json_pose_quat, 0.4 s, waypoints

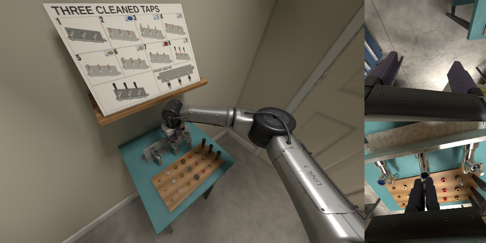R 614 -108 947, 6 2 -100, 31 -95 0, 7. L 357 353 1175, 0 0 -100, 0 -100 0, 94. Base. Head -19 44. Camera 238 -26 1423, 68 -23 -69, -32 -95 0
{"right": {"position": [0.614, -0.108, 0.947], "rotation": [0.007, -0.987, -0.158, -0.031], "gripper": 0.007}, "left": {"position": [0.357, 0.353, 1.175], "rotation": [0.001, -1.000, -0.001, 0.000], "gripper": 0.094}, "base": [0.000, 0.000, 0.000], "head": [-0.329, 0.767]}

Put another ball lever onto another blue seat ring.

{"right": {"position": [0.616, -0.107, 0.945], "rotation": [0.008, -0.987, -0.158, -0.034], "gripper": 0.000}, "left": {"position": [0.356, 0.353, 1.175]}}
